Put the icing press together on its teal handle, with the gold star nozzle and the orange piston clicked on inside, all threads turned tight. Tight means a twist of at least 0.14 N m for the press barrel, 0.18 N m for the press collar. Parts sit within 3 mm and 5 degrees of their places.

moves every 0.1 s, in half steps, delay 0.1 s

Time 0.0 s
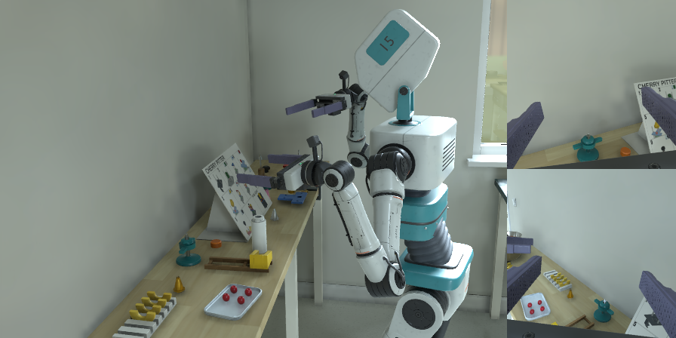C515 R537575689418513445445505583128e603631762 L498598606424506564563482576128e578663558

hold
R500494500 L500494500
R500482500e500482500 L500482500e500482500
R500472500e502472499 L500472500e503470503
R500472500e502472499 L500472500e503470503
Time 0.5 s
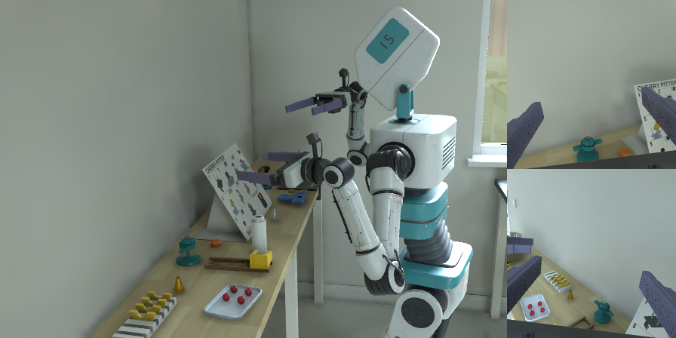C515 R537572689418513445445505583128e602630762 L498595606424506564563482576128e578661558

R500486500e502484499 L500484500e502484501
hold
hold
hold
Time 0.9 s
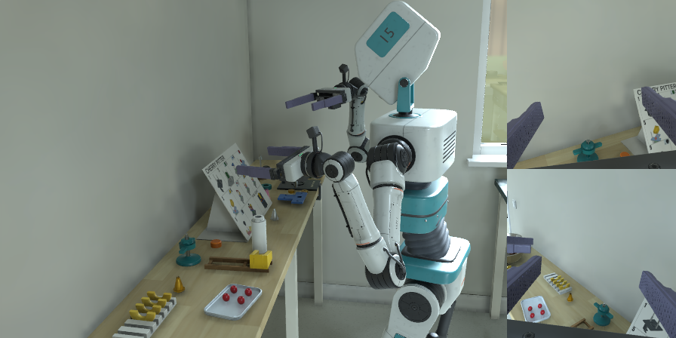C515 R537569689418513445445505583128e603626762 L498592606424506564563482576128e578657558

hold
R500498500 B500500501
B503500508
B507500518
B510500530
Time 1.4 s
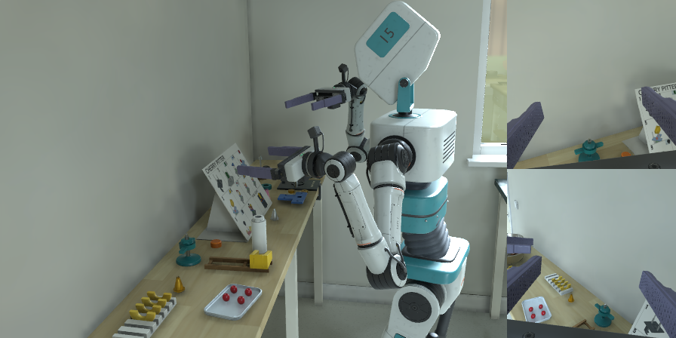C515 R536569688418513444444505583128e601626762 L498592604423506563561482577128e579657558

L499502498 B514501541
R499500498 B518501550
B521501558
B522501565
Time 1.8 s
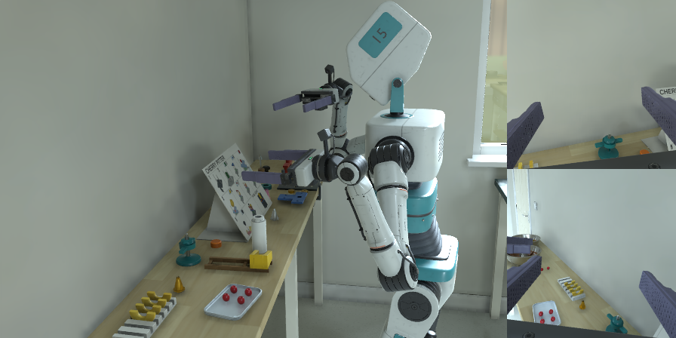C515 R526569678427513433433505574128e583626761 L500592589415506552551482584128e585657555

R499500498 L499500498 B524502571
B526502575
L499500498 B527502577
B526502577
